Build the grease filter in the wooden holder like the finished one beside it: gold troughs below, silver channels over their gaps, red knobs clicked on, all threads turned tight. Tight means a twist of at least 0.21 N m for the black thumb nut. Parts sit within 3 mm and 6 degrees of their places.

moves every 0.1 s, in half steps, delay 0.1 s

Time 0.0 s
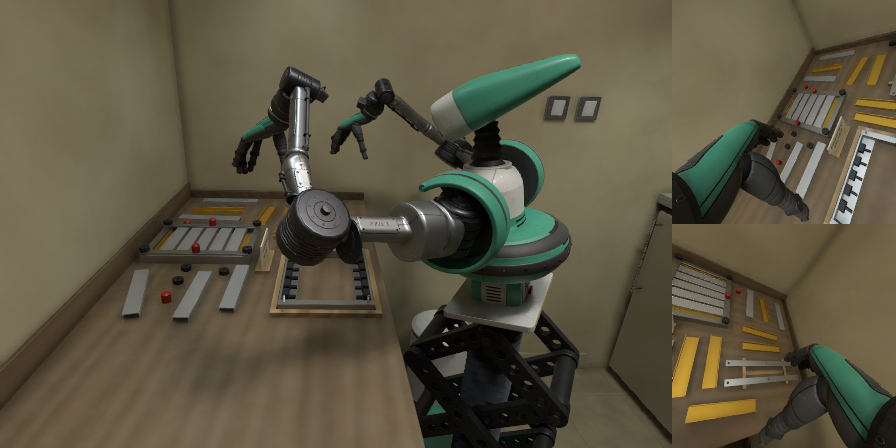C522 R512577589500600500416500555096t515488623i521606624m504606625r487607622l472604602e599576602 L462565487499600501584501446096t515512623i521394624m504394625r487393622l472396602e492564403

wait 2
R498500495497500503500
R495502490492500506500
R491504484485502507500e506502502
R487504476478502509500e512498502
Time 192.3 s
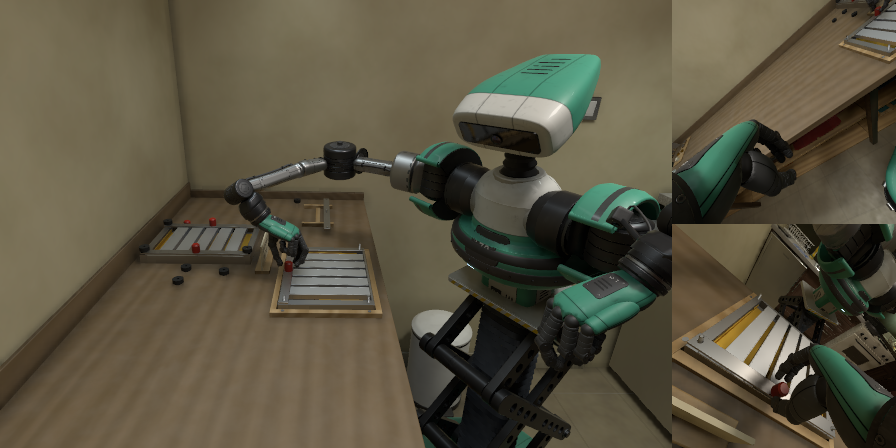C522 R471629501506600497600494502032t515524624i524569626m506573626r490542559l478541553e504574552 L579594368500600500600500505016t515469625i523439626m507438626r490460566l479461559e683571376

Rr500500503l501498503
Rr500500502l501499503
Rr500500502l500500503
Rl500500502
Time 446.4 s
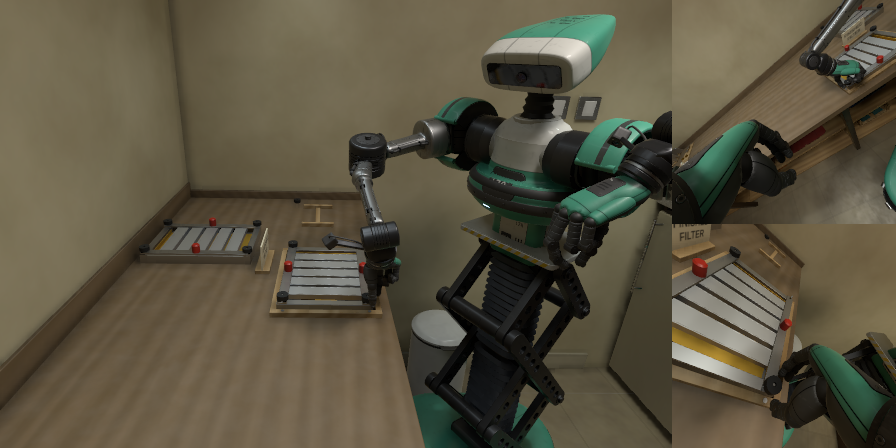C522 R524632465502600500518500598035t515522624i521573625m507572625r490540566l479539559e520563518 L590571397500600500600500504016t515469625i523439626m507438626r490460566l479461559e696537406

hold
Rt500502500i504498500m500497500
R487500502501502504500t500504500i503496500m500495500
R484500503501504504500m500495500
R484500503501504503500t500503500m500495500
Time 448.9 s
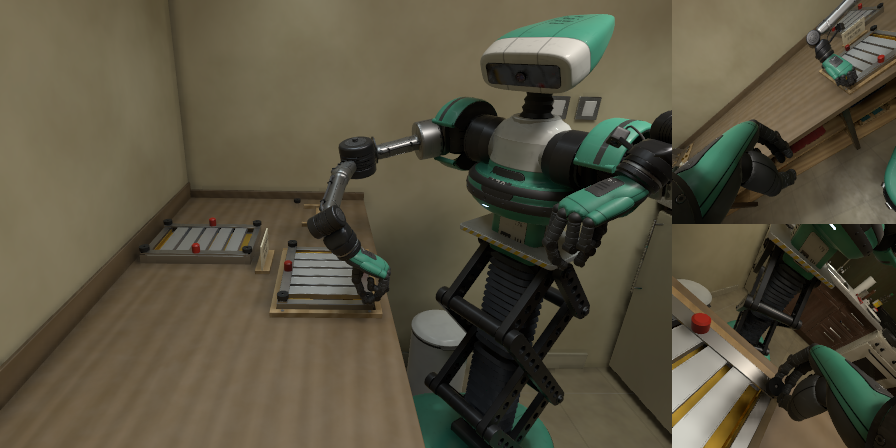C522 R521632463500600500599500514003t509535623i525561626m507546622r490541558l479540553e516568534 L590571397500600500600500504016t515469625i523438626m507438626r490460566l479461559e696537406

R497498503500496500500t499500500i499501500m499501500l500499501
R496498507500494500500t499499500i499502500m499502500
R495498509500488500500t500499500i499502500m499503500
R492500510499454502500t500498499i499502499m500503500
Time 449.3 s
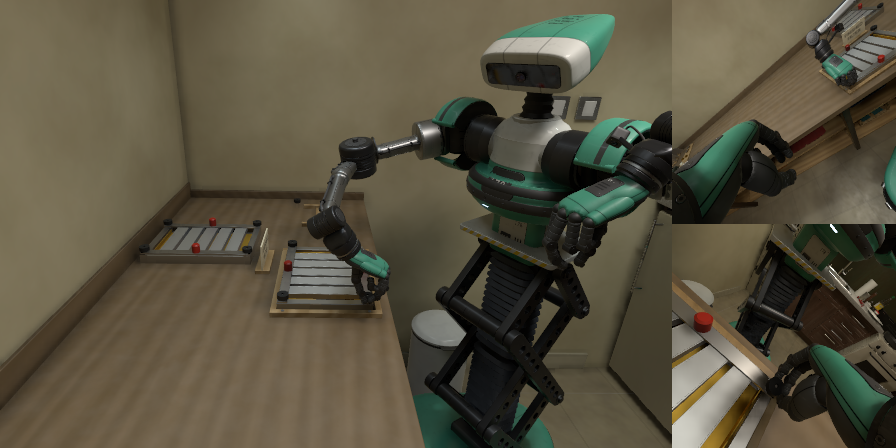C522 R521632463500600500599500517007t508534623i525565626m506547622r490540560l478540554e516568534 L590571397500600500600500504016t515469625i523439626m507438626r490460566l479461559e696537406

R494500513499416502500t501494500i500504499m500509501r500500501l500500501e511486444
R494500511501394503500t504488501i500509499m500523502r500500502l500500503e516480436
R494500511501390503500t505490501i499509499m500529503r500499503e516480442
R496500511502390501500i499506499m500532504r500500502l500500503e515480457
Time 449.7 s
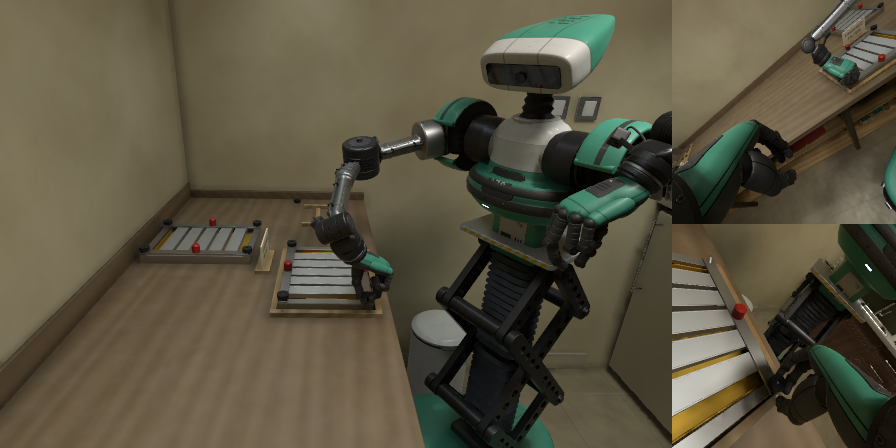C522 R520632463500600499573501568023t511526624i524574626m505555621r490540561l478539555e519565522 L590571396500600500600500504016t515469625i523439626m507438626r490460566l479461559e696537406

R497500509502398501500t503498501i499501500m501523502r500500502e510480470
R494500504501432503500i501496500m501502501r500500502l500500502
Ri503494500m501492501
R484500503i504494500m500489501r500500502
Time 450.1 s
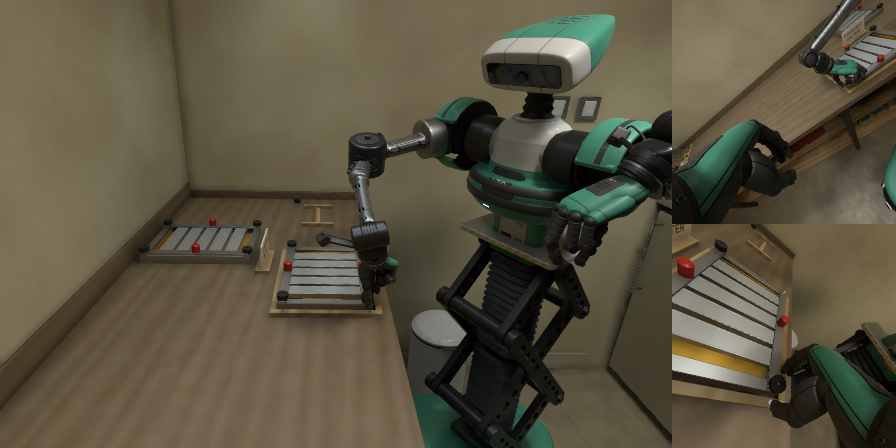C522 R522632465501600499525500597043t514522625i519579625m506581625r491540564l478539558e520562518 L591571397500600500600500504016t515469625i523439626m507438626r490460566l479461559e696537406

Ri505493500m500493500l501500501
Ri505492500
Rt500503500i506497500m500497500
Rt500505500i505496500m500495500
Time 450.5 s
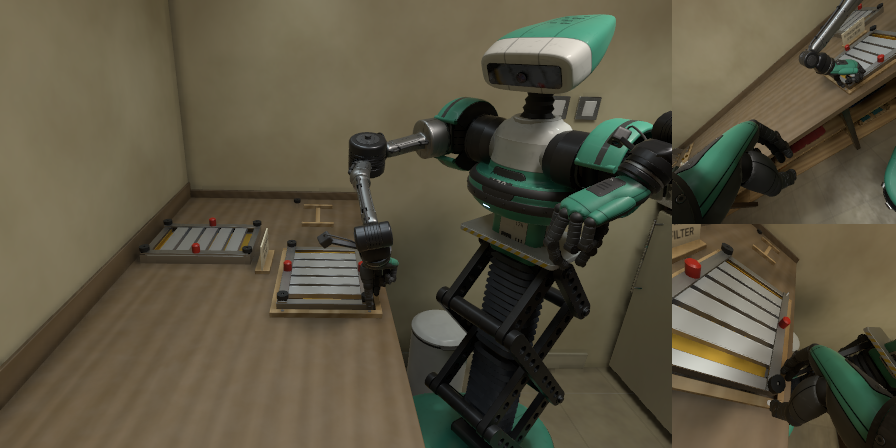C522 R522632465501600500525500597038t515522625i519579626m506572625r491540565l479539559e520562518 L591571397500600500600500504016t515469625i523439626m507438626r490460566l479461559e696537406

R482500502501500504500t500505500m500495500
R482500502501502503500t500505500i505497500m500494500
R484500503501508503500t500505500m501494500
R484500503501530503500t500505500m501494500
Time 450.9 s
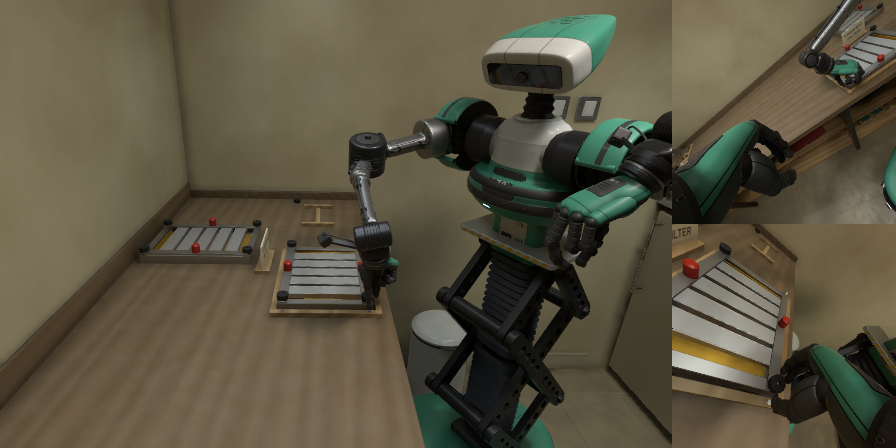C522 R522632465502600500527500596030t515528625i519580626m506567626r491540565l479539559e520563518 L591571397500600500600500504016t515469625i523439626m507438626r490460566l479461559e696537406

R486500504501554503500t500505500m500494500
R488500504501566503500t500505500m500494500
R490500503501564503500t501500499i502495499m500499499e492506525
R495500502499542502500t502507498i500498500m500495498
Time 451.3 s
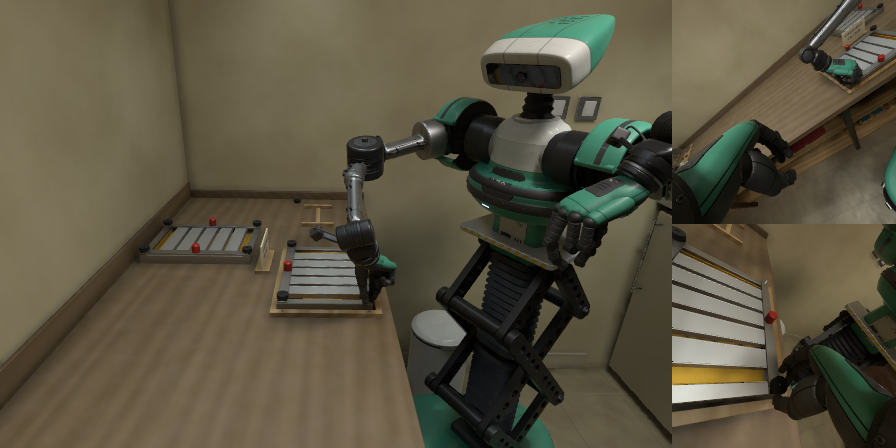C522 R520632465500600500561500579024t513531625i524577626m506563627r491540565l479539559e519565522 L590571397500600500600500504016t515469625i523439626m507438626r490460566l479461559e696537406

R496500501500518500500t504517494i499494499m499489495r499501498l500500498
R498500499500504500500t504527490i499490498m499483493r500500497
Rt504528489i499489498m499482492l501500497
Ri499492498m499481491r500500497
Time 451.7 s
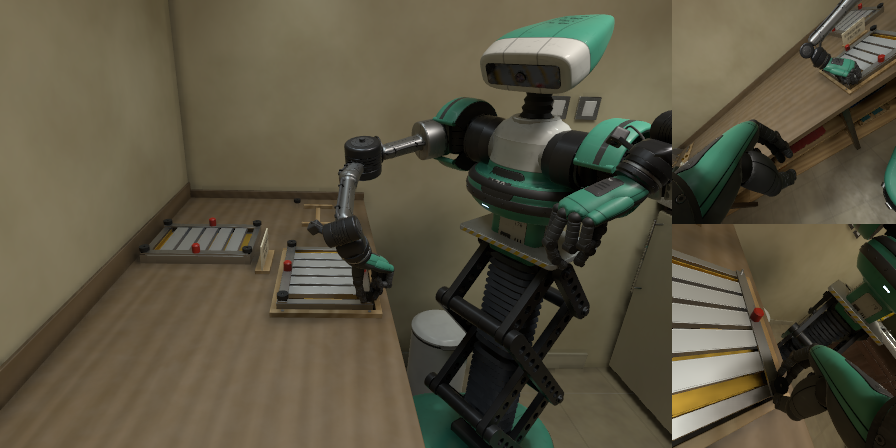C522 R520632465500600500571500571018t514534624i523569624m506564626r490540563l479539557e519565523 L590571397500600500600500504016t515469625i523439626m507438626r490460566l479461559e696537406

R499498504500506500500m499480491r500500497l501501498
R497498501500538500500l500500498
R498498499500576500500t505527489r500500497l500500498
R496498501500596500500l500500498e482508564
